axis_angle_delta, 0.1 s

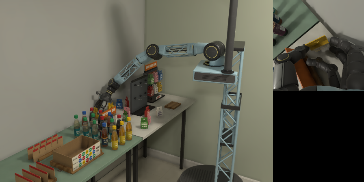R 987 130 852, 31 57 -76, 60 -74 -30, 62, tips 0 -41 176, 30 42 178, 0 45 178, -30 -24 149. Base. Camera -190 2467 1901, 32 -90 -31, -94 -33 0

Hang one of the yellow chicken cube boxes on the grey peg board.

position: 0.0 0.0 -0.2; rotation: -0.27 -0.73 -0.62 0.2; gripper: 6.2; thumb: 0.0 0.0 0.0; index: 0.0 0.1 0.1; middle: 0.0 -0.1 0.0; ring: 0.0 -0.1 -0.4
base: 0.0 0.0 0.0
